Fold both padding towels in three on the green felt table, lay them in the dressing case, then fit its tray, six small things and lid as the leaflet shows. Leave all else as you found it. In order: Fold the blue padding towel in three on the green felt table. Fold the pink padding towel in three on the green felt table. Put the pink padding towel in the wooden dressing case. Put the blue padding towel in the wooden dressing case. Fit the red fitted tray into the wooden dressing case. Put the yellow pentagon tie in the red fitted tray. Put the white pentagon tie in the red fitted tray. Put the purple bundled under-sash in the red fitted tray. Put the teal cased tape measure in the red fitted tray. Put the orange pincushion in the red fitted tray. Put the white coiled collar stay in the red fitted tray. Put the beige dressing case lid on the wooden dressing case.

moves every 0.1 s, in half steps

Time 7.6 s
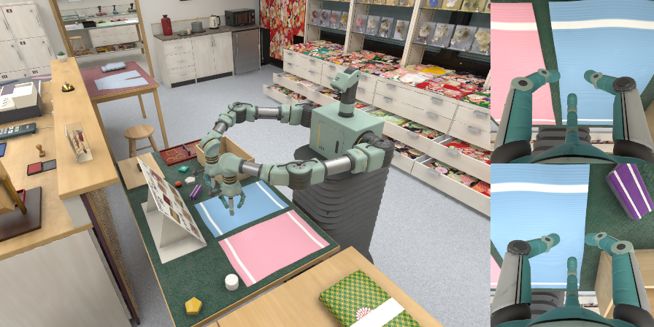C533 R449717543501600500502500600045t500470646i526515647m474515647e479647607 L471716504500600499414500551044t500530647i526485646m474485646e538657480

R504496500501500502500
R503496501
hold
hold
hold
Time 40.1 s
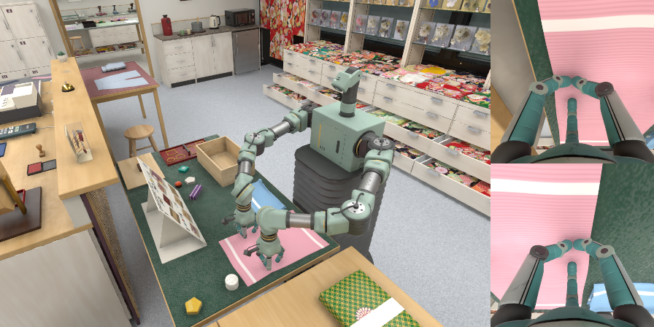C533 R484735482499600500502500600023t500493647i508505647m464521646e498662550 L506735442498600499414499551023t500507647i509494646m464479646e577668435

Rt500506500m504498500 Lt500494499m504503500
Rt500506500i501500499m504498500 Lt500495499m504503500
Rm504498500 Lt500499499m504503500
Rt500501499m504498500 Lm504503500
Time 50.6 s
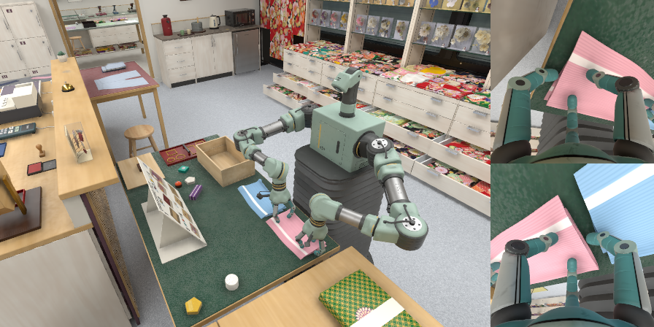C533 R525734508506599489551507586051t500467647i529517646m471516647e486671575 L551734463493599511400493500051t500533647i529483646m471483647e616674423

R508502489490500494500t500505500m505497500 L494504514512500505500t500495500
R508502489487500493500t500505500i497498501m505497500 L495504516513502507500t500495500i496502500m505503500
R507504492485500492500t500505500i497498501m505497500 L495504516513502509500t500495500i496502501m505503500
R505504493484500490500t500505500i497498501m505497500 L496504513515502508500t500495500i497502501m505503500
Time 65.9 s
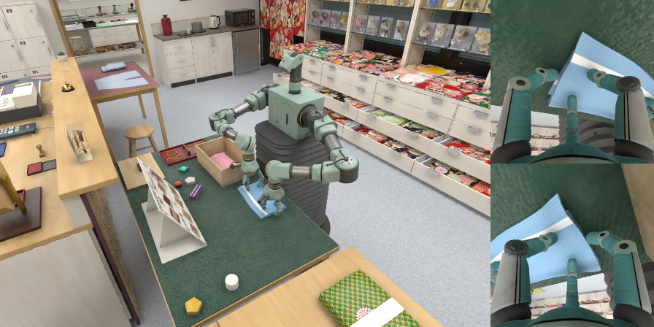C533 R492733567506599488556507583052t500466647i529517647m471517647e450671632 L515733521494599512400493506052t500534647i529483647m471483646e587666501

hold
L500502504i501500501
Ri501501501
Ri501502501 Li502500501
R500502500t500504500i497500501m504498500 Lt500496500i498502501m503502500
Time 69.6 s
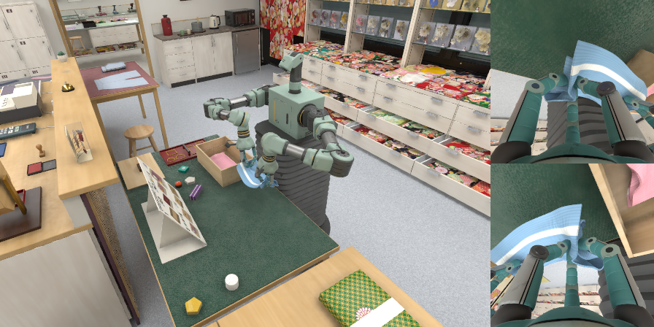C533 R489705573510597479555512583008t500492647i513510647m490505647e443656642 L508705536489597520401488504008t500509647i513492647m489495647e579658500

R453412580509496504500 L453412589491498496500
R448424589509496504500 L451424594491498496500
R444444598510496506500 L445444604491496496500
R439464602510496506500 L441466610490496494500
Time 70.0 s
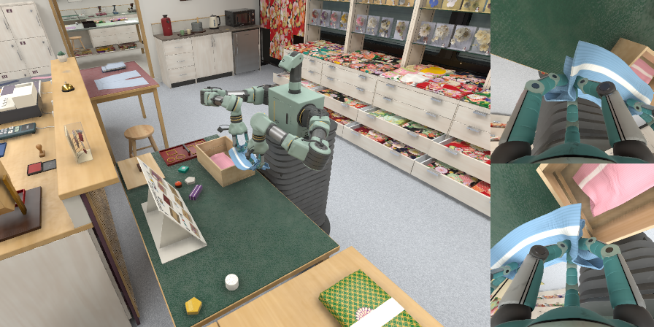C533 R478690591507599486553508584008t500492647i513510647m490505647e438644656 L498690554492599513400492502008t500509647i513492647m489495646e557650502

R435484607509496504500 L437486615490496494500
R433496607509496504500 L437496615491496496500
R434504609509496504500 L435500615494496496500
R436504608510496506500 L437502615494496496500m509505495
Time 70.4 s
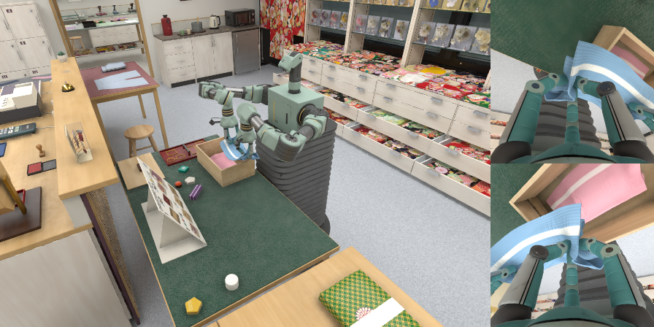C533 R466690610505600491550505586008t500492647i513510647m490505647e434640675 L486690575495600508400495500008t500509647i513492647m490494646e531647513

R436504608510496506500 L438504616491496496500
R435502607509496504500 L438504614491496496500
R437502606509496504500 L438502614491496496500
R441502597509496504500 L444502602494496496500
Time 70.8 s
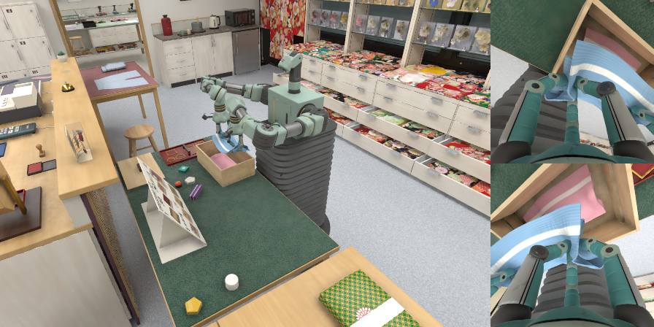C533 R453691630502600496548502588008t500492647i513510647m490505647e434639697 L474691596499600502400499498008t500509647i513492647m490494646e509644531

R454502577507498505500 L456502582495498498500
R470500551506500504500 L471502555t500490495i487508493m511506494
R487498522 Lt500492496i490506494m509505495
L498498505
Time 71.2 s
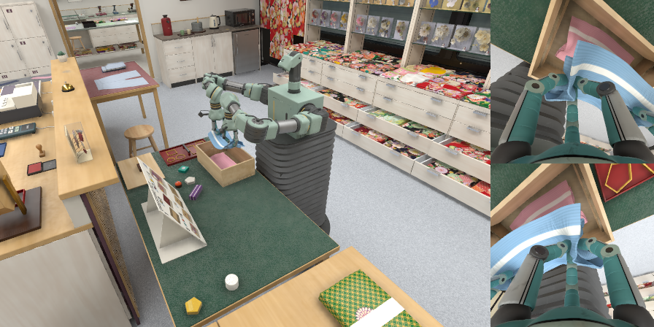C533 R447692639500600500548500588007t500492647i513510647m490505647e436638708 L468691605500600500400500497008t500509647i513492647m490494646e501642543

R502496499
hold
hold
hold
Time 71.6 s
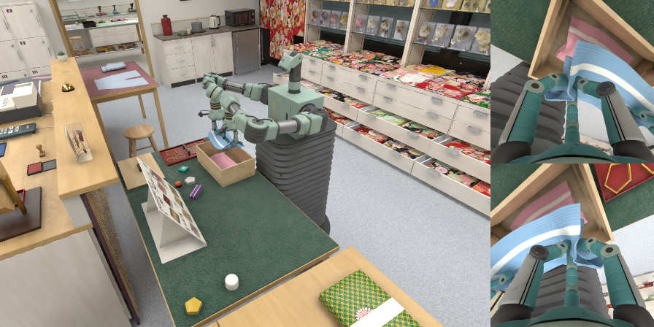C533 R447691639500600500548500588007t500492647i513510647m490505647e436638708 L468691605499600500400499497008t500509647i514492647m490494646e500642543

hold
R504498496 L505498497
hold
L505498497
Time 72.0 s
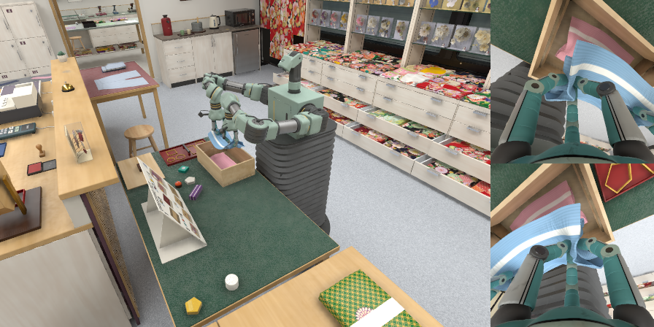C533 R447692639500600500548500588007t500492647i513510647m490505647e436638707 L469692605499600500400499497008t500509647i514492647m490494646e501642543

hold
hold
R504518500 L502518499
R504544498500498500500 L501544497
R501576497 L500576496499500498500
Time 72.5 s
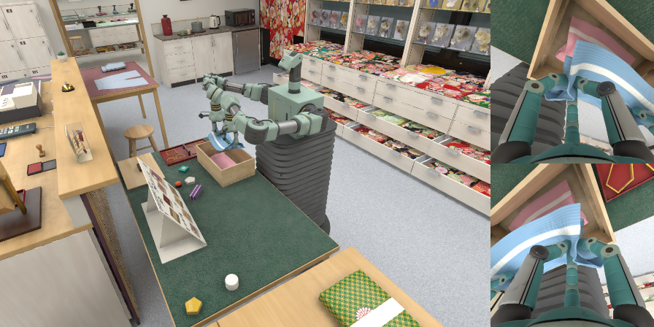C533 R448695639500600500548500588007t500492647i513510647m490505647e436640707 L469695605499600500400499497008t500509647i514492647m490494646e500645543

R498594496 L497594495
R498600496 L497600495
R498594496 L498594496
R496582496 L496582496
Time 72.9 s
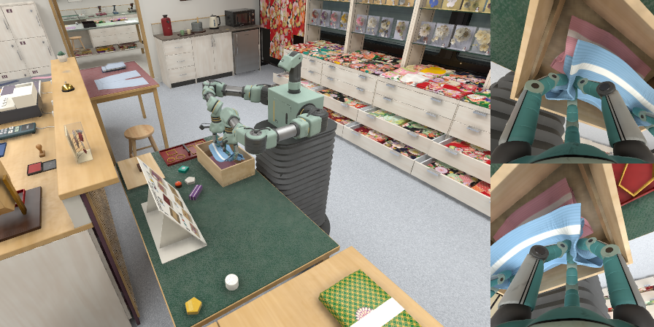C533 R447713638500600500547500588007t500492647i513510647m490505647e434651707 L468712604501600500400501497008t500509647i514492647m490494646e500656542

R495572494 L495572494498498501500
R492562493 L492562493
R492554493 L492554493
R495542494 L495544494
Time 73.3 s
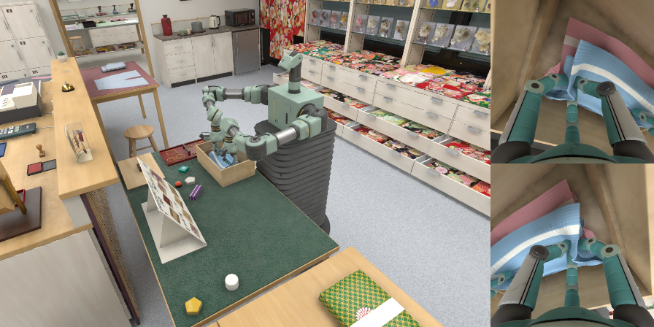C533 R445724637500600500547500588007t500492647i513510647m490505647e434658706 L466724603501600499400501496008t500509647i514492647m490494646e500664543

R498530496 L498532496
R501516497 L501516497
hold
Lt500492496i488507494m510505495
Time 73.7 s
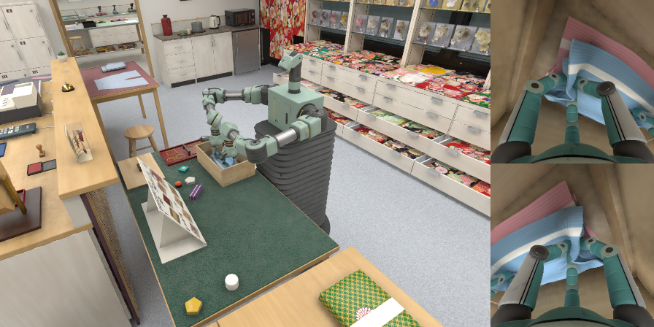C533 R444730636500600500547500588007t500492647i513510647m490505647e434661705 L465729602500600499400500496008t500509647i514492647m490494646e500667543

Lt500490495i486508493m511507494
Lt500489494i484509491m513508492
Lt500488494m514508492
Rt500500499i497496497m503499497 Lt500497496i491505494m506504495
Rt500485500i508502499m491506499 Lt500513499i504497498m492496499
Rt500476500i515506499m482511500 Lt500523500i514492500m482490501
